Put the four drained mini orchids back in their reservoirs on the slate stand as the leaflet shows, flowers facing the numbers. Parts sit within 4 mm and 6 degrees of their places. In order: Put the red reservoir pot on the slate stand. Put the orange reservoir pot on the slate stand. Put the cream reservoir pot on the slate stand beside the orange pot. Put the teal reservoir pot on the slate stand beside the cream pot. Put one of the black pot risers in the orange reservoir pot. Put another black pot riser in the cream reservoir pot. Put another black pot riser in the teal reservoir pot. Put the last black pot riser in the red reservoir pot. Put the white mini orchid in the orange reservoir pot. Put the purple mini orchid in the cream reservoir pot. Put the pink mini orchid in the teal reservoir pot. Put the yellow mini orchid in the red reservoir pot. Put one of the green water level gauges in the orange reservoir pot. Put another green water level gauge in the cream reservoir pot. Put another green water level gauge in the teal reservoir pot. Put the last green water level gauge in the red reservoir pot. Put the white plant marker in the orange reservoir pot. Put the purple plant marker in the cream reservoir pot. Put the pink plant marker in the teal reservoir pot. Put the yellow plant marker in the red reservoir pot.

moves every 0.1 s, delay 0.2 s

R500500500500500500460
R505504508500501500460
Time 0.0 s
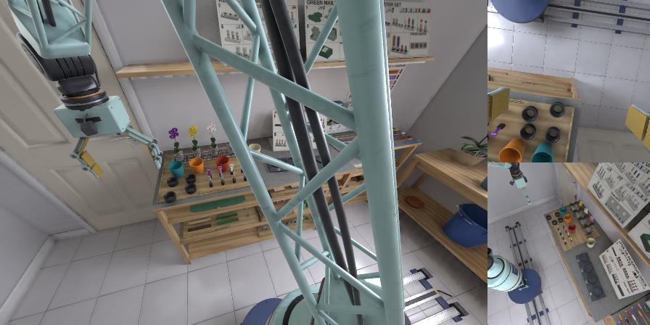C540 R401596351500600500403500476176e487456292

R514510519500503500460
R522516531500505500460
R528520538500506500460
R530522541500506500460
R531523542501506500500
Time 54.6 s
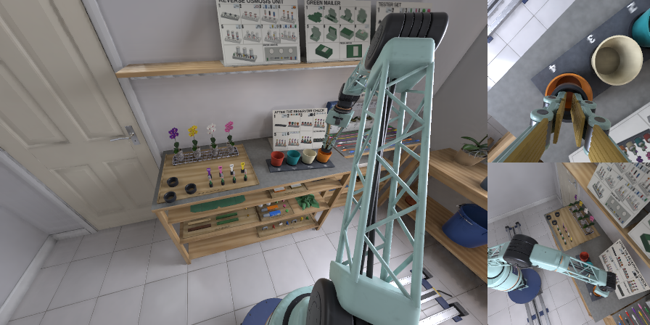C540 R639652468500600500422500562014e600508374

R500527501
R500523500
R500516500
R500513500
R500508500
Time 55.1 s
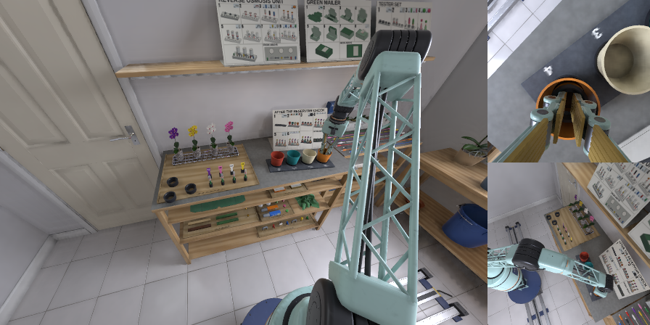C540 R638668468500600499422500562014e601516378

hold
hold
R500501500
R500501500500500500492
hold
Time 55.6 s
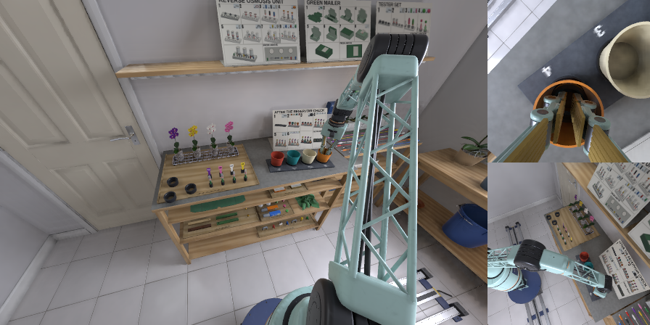C540 R638671468500600500422500562014e601518379

hold
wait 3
R500498500
R500485500
R500469500
R499455499
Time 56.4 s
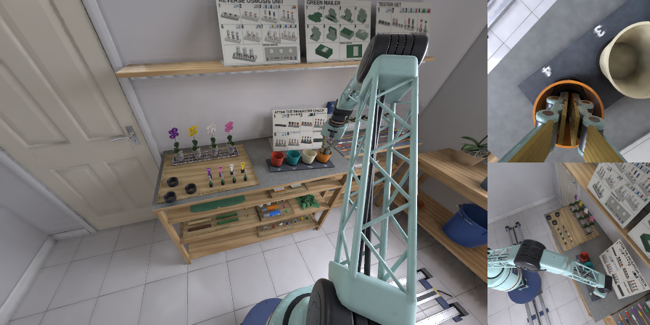C540 R638671468500600500422500562005e601518379

R495453498
R482463494
R469476490
R457488487
R450493484
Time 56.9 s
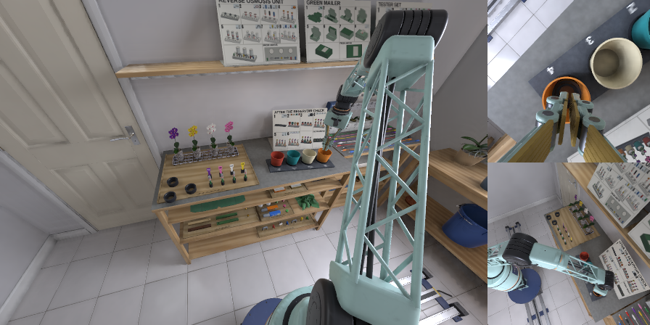C540 R633650466500600501422500562005e594503371

R447496483
R447496483499500501500
R448495482
R447495483
R447496483
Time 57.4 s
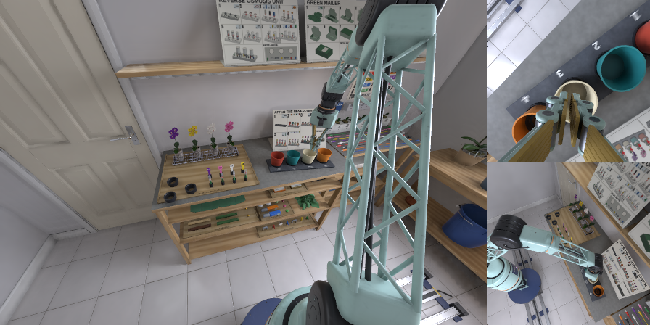C540 R609647459501600501422500562005e582492366

R447496483
R448496483
R448496483
R448496483
R447496483
